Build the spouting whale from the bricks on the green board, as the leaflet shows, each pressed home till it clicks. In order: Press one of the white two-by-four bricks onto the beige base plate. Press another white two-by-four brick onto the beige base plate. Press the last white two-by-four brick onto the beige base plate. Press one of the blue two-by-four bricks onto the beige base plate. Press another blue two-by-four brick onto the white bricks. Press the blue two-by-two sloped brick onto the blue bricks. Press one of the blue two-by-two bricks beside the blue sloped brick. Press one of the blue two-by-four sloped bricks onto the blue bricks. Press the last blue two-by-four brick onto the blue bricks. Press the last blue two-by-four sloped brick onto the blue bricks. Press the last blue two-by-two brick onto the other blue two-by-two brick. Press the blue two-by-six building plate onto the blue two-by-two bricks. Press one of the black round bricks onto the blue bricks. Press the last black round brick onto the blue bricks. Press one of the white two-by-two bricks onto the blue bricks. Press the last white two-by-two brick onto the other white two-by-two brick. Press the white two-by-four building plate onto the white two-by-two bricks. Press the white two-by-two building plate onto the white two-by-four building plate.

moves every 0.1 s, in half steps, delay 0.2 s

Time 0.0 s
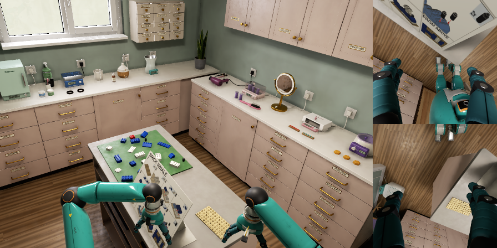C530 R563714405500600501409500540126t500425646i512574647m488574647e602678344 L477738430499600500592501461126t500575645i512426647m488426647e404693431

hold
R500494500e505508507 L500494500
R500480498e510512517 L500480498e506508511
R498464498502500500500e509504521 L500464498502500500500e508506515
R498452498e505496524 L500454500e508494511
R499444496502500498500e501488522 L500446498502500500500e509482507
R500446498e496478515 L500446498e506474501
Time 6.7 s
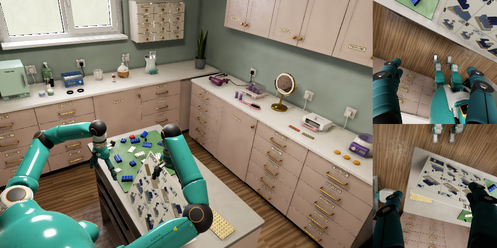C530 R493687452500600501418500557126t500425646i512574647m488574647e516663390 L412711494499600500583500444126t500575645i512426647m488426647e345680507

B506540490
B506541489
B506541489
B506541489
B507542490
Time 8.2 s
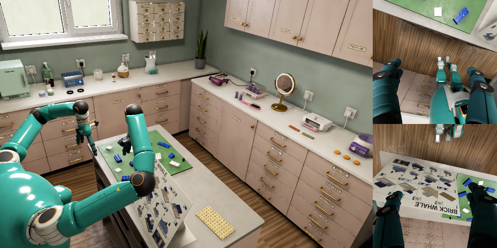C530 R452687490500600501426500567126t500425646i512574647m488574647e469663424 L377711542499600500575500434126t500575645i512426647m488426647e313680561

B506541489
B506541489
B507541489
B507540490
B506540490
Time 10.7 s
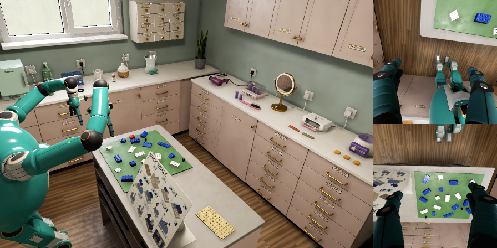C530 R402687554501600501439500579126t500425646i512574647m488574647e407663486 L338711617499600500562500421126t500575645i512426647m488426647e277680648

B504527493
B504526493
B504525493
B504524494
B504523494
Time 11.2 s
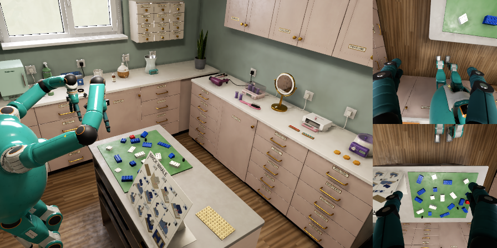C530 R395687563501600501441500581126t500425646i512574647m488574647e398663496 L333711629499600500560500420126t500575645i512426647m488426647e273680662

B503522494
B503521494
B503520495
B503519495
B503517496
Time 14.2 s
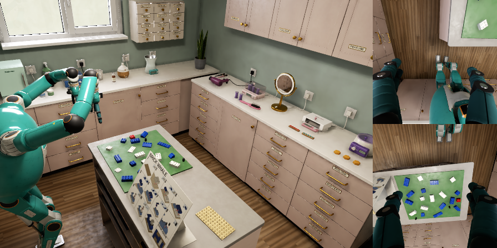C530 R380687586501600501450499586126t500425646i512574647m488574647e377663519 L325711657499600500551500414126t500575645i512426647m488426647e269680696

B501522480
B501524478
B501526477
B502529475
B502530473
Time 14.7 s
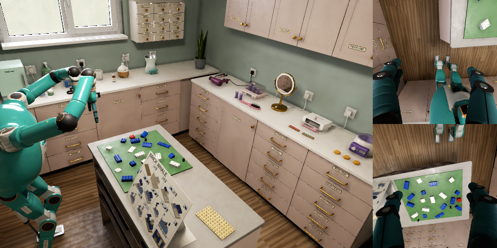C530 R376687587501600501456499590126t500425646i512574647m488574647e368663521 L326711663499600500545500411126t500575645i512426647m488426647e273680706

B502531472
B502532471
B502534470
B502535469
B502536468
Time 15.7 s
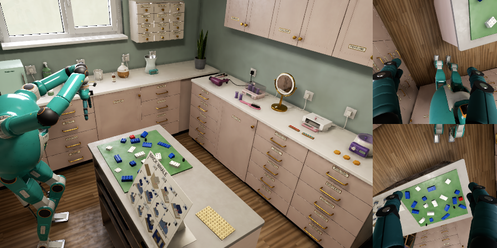C530 R364687595501600501478500598126t500425646i512574647m488574647e341663532 L333711680499600500523500403126t500575645i512426647m488426647e290680734

B502540464
B502541464
B503541464
B503540464
B503540464
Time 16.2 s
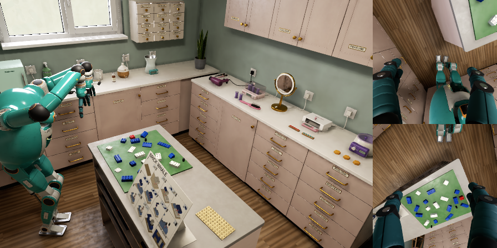C530 R358687601501600501491499600126t500425646i512574647m488574647e327663542 L338711690499600500510500400126t500575645i512426647m488426647e303680748

B503540464
B502540464
B502539465
B502538465
B503538466
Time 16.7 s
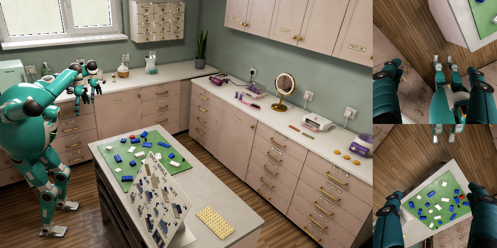C530 R353687608501600500505500600126t500425646i512574647m488574647e314663553 L345711698499600500496500400126t500575645i512426647m488426647e318680761

B503537468
B502536468
B502535469
B502533470
B502531472
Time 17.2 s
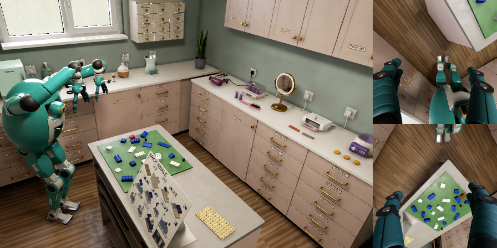C530 R349687614501600500516500599126t500425646i512574647m488574647e303663565 L352711704499600500485500401126t500575645i512426647m488426647e334680771

B502530473
B501529474
B501528475
B501526477
B501524479
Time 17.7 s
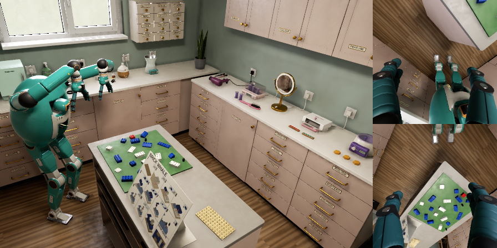C530 R346687620501600500527500596126t500425646i512574647m488574647e295663576 L359711710499600500473500404126t500575645i512426647m488426647e348680777

B501521481
B501519482
B501518484
B501516486
B501513488
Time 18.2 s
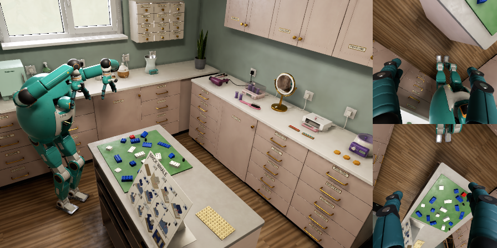C530 R344687625501600500535500594126t500425646i512574647m488574647e290663585 L364711713499600500466500406126t500575645i512426647m488426647e358680781

B501511490
B500509492
B500507494
B500505496
hold
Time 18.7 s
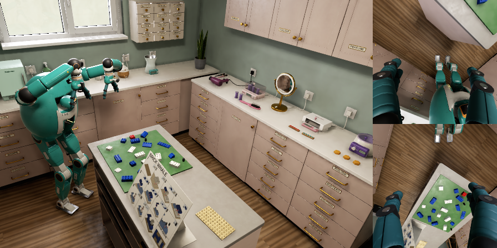C530 R344687627501600500538500592126t500425646i512574647m488574647e288663590 L367711714499600500463500407126t500575645i512426647m488426647e365680783

hold
hold
hold
hold
hold
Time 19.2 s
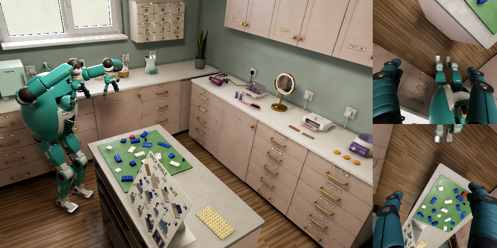C530 R344687627501600500539500592126t500425646i512574647m488574647e287663591 L367711714500600500462500407126t500575645i512426647m488426647e366680784

B501501500
B502502500
B503505500
B505508500
B507510500
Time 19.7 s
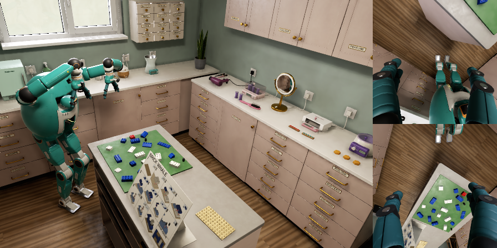C530 R344687627501600500539500592126t500425646i512574647m488574647e288663591 L368711715500600501462500407126t500575645i512426647m488426647e366680784

B509512500
B511515500
B512517500
B513519500
B515521499
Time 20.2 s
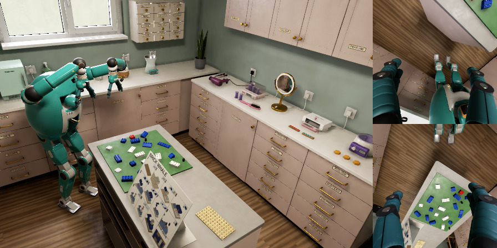C530 R350687631501600500539499592126t500425646i512574647m488574647e294663595 L374711718500600501462500407126t500575645i512426647m488426647e372680788

B517523499
B518525500
B519527500
B520529500
B521531500
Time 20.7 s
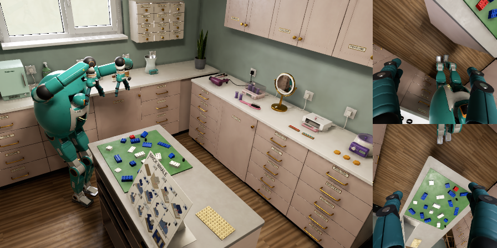C530 R364687640501600500539500592126t500425646i512574647m488574647e306663603 L388711727500600501462500407126t500575645i512426647m488426647e384680795

B523532500
B524533499
B525535499
B525536500
B526537500
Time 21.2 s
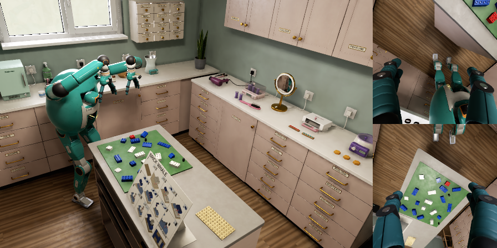C530 R382687651501600500539500592126t500425646i512574647m488574647e323663613 L406711738500600500462500408126t500575645i512426647m488426647e402680806

B527538500
B528539500
B528540500
B528539499
B529540499
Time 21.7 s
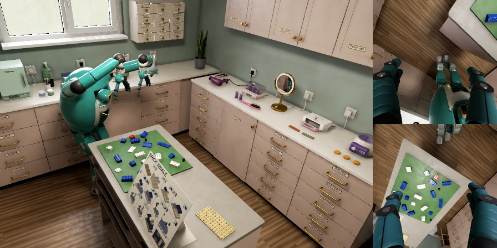C530 R403687664501600500539500592126t500425646i512574647m488574647e344663627 L427711751500600500462500408126t500575645i512426647m488426647e423680819

B529540500
B528541500
B529541499
B529540499
B528539500
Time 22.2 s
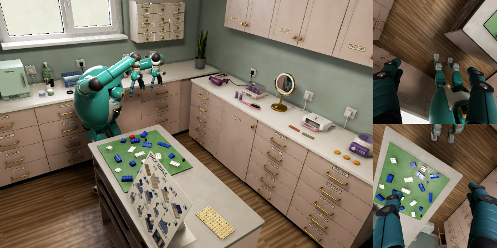C530 R425687678501600500539500592126t500425646i512574647m488574647e367663641 L450711765500600501462500408126t500575645i512426647m488426647e446680833

B528540500
B527539500
B527538500
B526537500
B526536499
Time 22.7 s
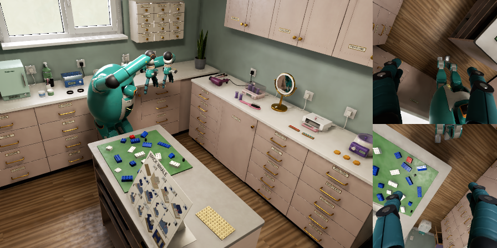C530 R446687691501600500539500592126t500425646i512574647m488574647e389663655 L470711778500600500462500408126t500575645i512426647m488426647e468680847

B524534499
B523533500
B522531500
B522530500
B520528499
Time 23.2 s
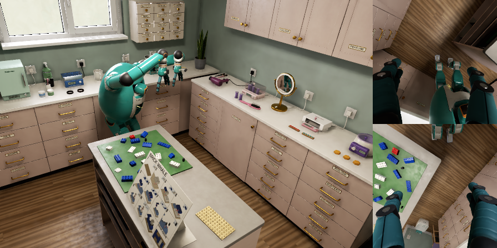C530 R467687704501600500539500592126t500425646i512574647m488574647e409663667 L492711791500600500462500408126t500575645i512426647m488426647e488680859

B519527499
B518525500
B516523500
B514521500
B513519500
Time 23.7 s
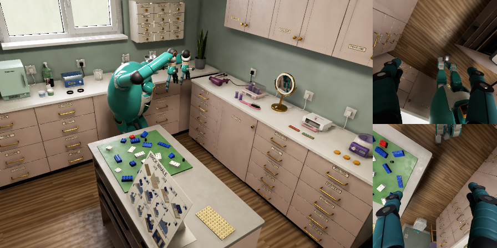C530 R483687714501600500539500592126t500425646i512574647m488574647e425663677 L507711801500600500461500408126t500575645i512426647m488426647e504680869

B512516500
B510514500
B508512500
B507509500
B505507500
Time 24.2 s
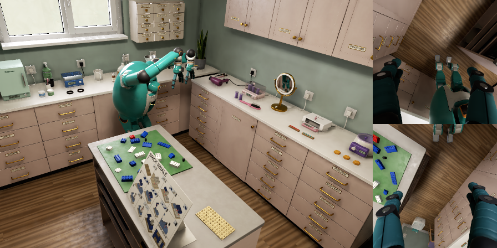C530 R492687719501600500540500592126t500425646i512574647m488574647e435663683 L517711806499600500461500408126t500575645i512426647m488426647e515680875

B503505500
hold
B502501498
B505503493
B509506487
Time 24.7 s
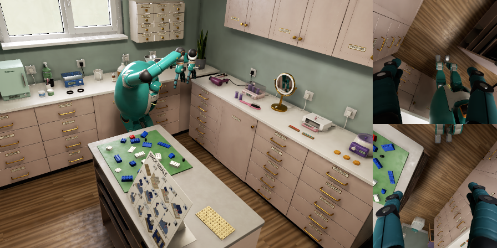C530 R495687721501600500540500592126t500425646i512574647m488574647e438663685 L519711808499600500461500408126t500575645i512426647m488426647e518680877

B513510481
B517513475
B521516470
B525518464
B529520458
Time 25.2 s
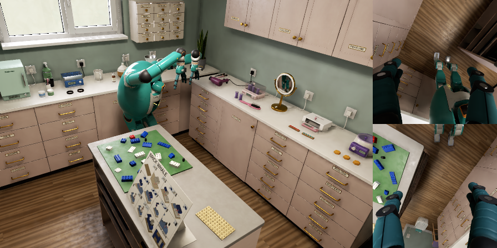C530 R496687718501600500545500589126t500425646i512574647m488574647e438663685 L526711803500600501456500410126t500575645i512426647m488426647e528680872

B532523453
B535525449
B539527444
B541528441
B544530437
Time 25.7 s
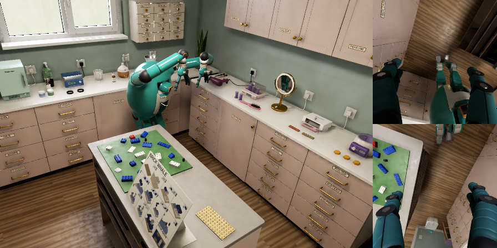C530 R500687708501600500559500581126t500425646i512574647m488574647e438663686 L543711788500600501442500418126t500575645i512426647m488426647e557680856

B547532433
B549533430
B551534427
B553535425
B553535425
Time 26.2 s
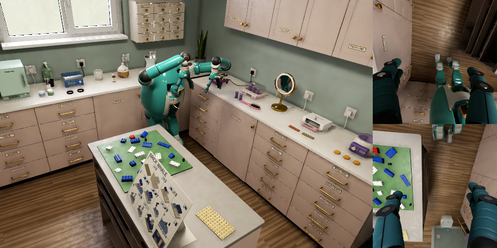C530 R504687693501600499576500565126t500425646i512574647m488574647e437663686 L565711760500600501424500434126t500575645i512426647m488426647e594680823

B553535425
B554535423
B554536423
B554536423
B553535424
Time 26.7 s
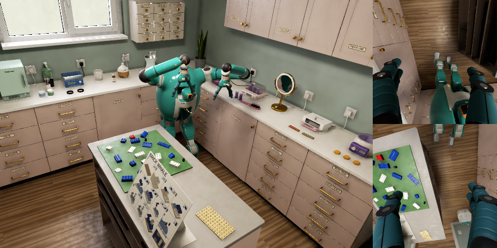C530 R503686675501600499591500541126t500425646i512574647m488574647e437663687 L580711722500600501409500459126t500575645i512426647m488426647e626680773

B552534426
B550534428
B549533431
B547532433
B544530436
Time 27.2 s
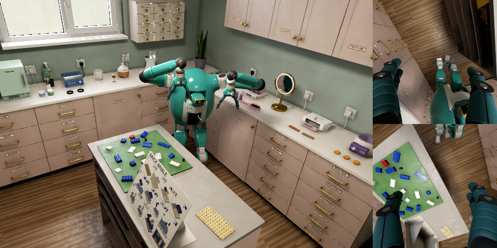C530 R497687657501600499599500513126t500425646i512574647m488574647e437663687 L584711681500600501401500486126t500575645i512426647m488426647e643680717

B542528440
B539527444
B536525448
B532523453
B529521458
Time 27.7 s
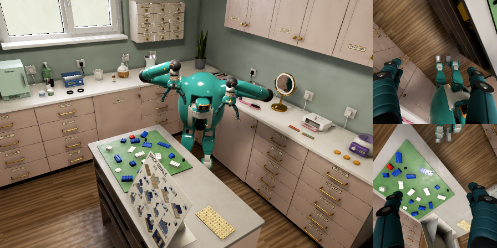C530 R488687644500600499599500490126t500425646i512574647m488574647e437663688 L579711647500600501400500509126t500575645i512426647m488426647e644680669

B525518463
B521515468
B517513474
B513510481
B509507487
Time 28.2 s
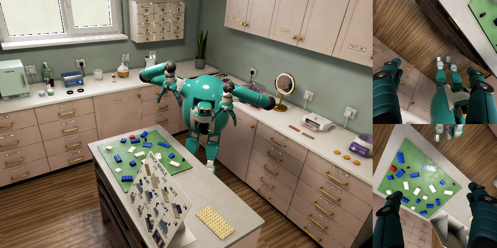C530 R481687637500600499596500474126t500425646i512574647m488574647e437663688 L570711625500600501403500525126t500575645i512426647m488426647e639680638

B505504493
hold
hold
hold
hold
